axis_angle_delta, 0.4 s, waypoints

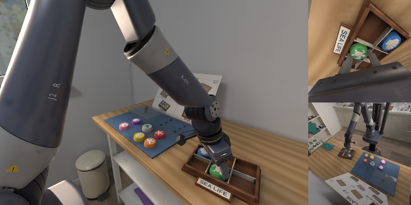R 522 -140 43, 30 -20 -93, 55 84 0, 49. Base. Camera 142 -275 388, 61 72 -33, 75 -66 -3

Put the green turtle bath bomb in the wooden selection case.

position: 0.0 0.0 -0.5; gripper: 4.3
base: 0.0 0.0 0.0
